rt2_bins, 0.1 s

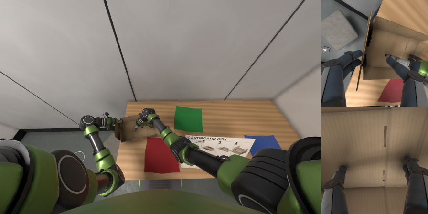R 483 150 16, 0 -1 -100, 27 -96 1, 126, tips 0 -75 146, 12 74 147, -12 74 147. L 455 329 129, 21 -19 -96, 34 -91 25, 56, tips 0 36 146, 12 -35 146, -12 -39 146. Base. Camera 101 0 907, 56 0 -83, -1 -100 0

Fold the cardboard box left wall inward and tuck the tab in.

0 128 128 128 128 128 128 19 128 128 128 128 128 128 128 128 128 127 133 126 128 128 128 143 128 128 128 128 128 128 128 129 128 128 128 128
